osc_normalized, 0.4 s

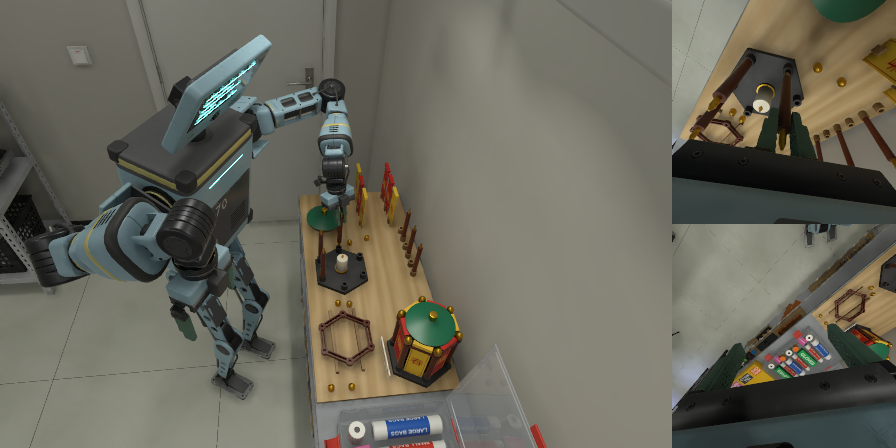R 378 -453 592, 0 0 -100, 0 100 0, 110. L 380 226 197, 22 -13 -97, 51 86 0, 16. Base. Camera 733 -779 1273, -24 65 -72, 92 39 4

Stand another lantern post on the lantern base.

[0.000, 0.000, 0.000, 0.000, 0.000, 0.000, -1.00, 0.004, 0.002, -0.113, 0.000, 0.000, 0.000, 1.00, 0.000, 0.000, 0.000]
